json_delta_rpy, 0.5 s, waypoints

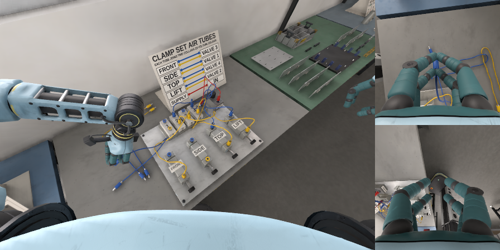R 444 -546 287, -8 12 -99, -83 -56 0, 25, tips 19 -20 131, 19 21 131, -19 20 131, -19 -21 131. L 286 251 181, -26 47 -85, 88 48 0, 0, tips 19 4 132, 19 -7 133, -19 -10 132, -19 3 132. Base. Head 2 57. Camera 123 0 655, 54 2 -84, 3 -100 0

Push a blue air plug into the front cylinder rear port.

{"right": {"position": {"x": 0.3, "y": -0.1, "z": -0.2}, "rotation": {"roll": 0.0, "pitch": -0.1, "yaw": 0.0}, "index": {"index_x": 0.0, "index_y": 0.0, "index_z": -0.1}, "ring": {"ring_x": 0.0, "ring_y": 0.3, "ring_z": 0.0}}, "left": {"position": {"x": 56.9, "y": -95.0, "z": 14.3}, "rotation": {"roll": -29.1, "pitch": -14.8, "yaw": -12.6}, "thumb": {"thumb_x": 0.0, "thumb_y": -8.2, "thumb_z": -4.0}, "index": {"index_x": 0.0, "index_y": 13.3, "index_z": -6.2}, "middle": {"middle_x": 0.0, "middle_y": 11.3, "middle_z": -5.1}, "ring": {"ring_x": 0.0, "ring_y": -10.1, "ring_z": -5.1}}, "base": {"forward": 0.1, "left": 0.2, "turn_left": 0.0}}
